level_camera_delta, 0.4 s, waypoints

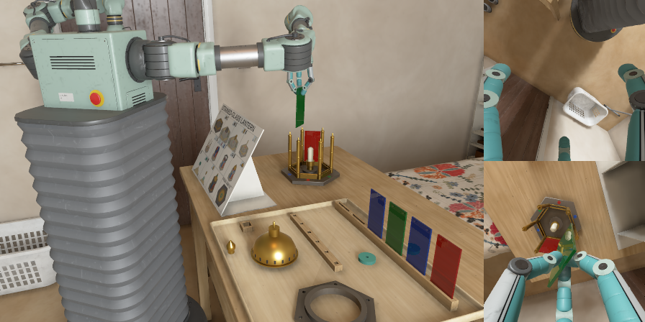R 195 262 1368, 2 100 -3, -83 4 56, 1, tips 0 -11 147, 6 4 146, -7 4 146. L -492 167 1590, 0 100 0, -11 0 -99, 142, tips 0 82 147, 71 -41 147, -71 -41 147. Base. Camera 1371, -1 35 93, 100 4 0

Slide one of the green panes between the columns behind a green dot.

R478526573500518498499t500512494i493490493m507490494 L499500500 B500500500
